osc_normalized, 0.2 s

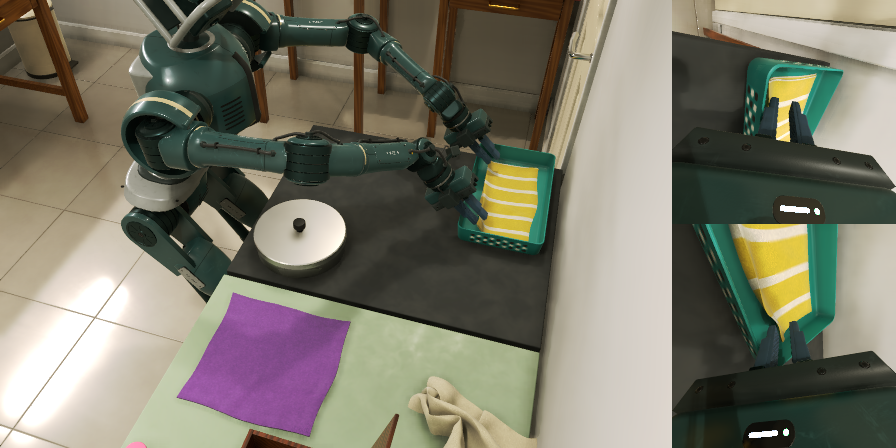R 687 -51 48, 70 -2 -71, 71 -2 70, 17. L 701 177 44, 70 -4 -72, 72 -5 70, 16. Base. Camera 650 -1132 1057, -19 69 -70, 97 24 -2

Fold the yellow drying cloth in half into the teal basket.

[-0.005, 0.000, 0.007, 0.000, 0.000, 0.000, 0.70, -0.009, -0.002, 0.009, 0.000, 0.000, 0.000, 0.70, 0.000, 0.000, 0.000]
